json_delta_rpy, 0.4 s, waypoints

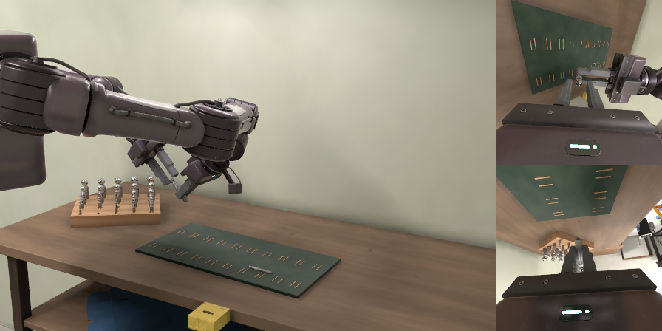R 520 55 144, -24 67 -71, -94 -34 0, 11. L 505 96 179, 24 -66 -71, 24 -67 71, 27. Base. Camera -215 -1150 586, 60 76 -25, 79 -61 2

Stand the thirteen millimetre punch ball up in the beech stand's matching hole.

{"right": {"position": {"x": 0.2, "y": -0.2, "z": 0.1}, "rotation": {"roll": 0.1, "pitch": 0.0, "yaw": 0.1}, "grip": 0.00}, "left": {"position": {"x": 8.0, "y": -19.9, "z": -21.8}}, "base": {"forward": 0.1, "left": 0.0, "turn_left": 0.0}}
